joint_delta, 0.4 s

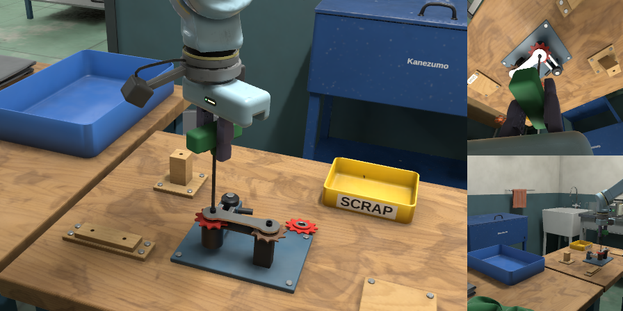R joints 26 27 0 92 -19 73 -21, 526 -229 970, 1 1 -100, 43 90 1, 21. Torso joints 424. Camera -14 -439 1272, 83 27 -48, 33 -94 4

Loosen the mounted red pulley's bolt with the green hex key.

R581494608517448494049480
